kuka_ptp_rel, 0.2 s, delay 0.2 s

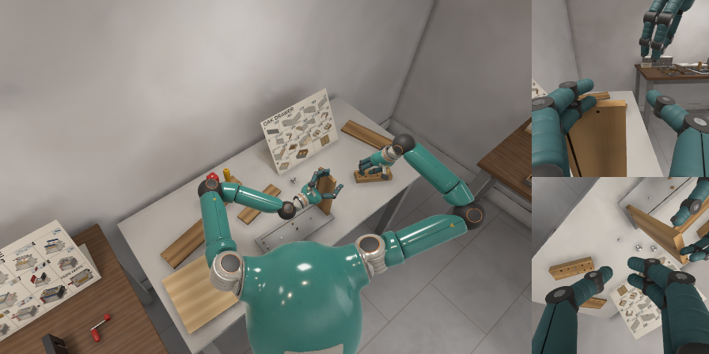R joints 92 109 -45 116 119 -85 -45, 413 -332 336, 27 23 -93, 9 96 26, 17, tips 0 -18 146, 12 17 146, -12 16 147. L joints 105 36 -89 124 157 52 16, 419 -201 292, 48 -88 4, -88 -48 -6, 62, tips 0 41 146, 12 -40 147, -12 -38 147. Torso joints 431. Base. Camera -358 147 1403, 60 -6 -80, -12 -99 -2

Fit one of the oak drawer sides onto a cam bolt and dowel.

R: PTP_REL {A1 -0.13, A2 0.02, A3 -0.13, A4 -0.01, A5 -0.02, A6 0.15, A7 -0.12}
R: GRIP(17.8)
L: PTP_REL {A1 -0.14, A2 -0.10, A3 -0.03, A4 -0.13, A5 -0.08, A6 -0.05, A7 0.03}
L: GRIP(66.3)
L: SET_middle({middle_x 0.0, middle_y 1.9, middle_z 0.1})
SET_base({forward 0.5, left -0.1, turn_left 0.02})
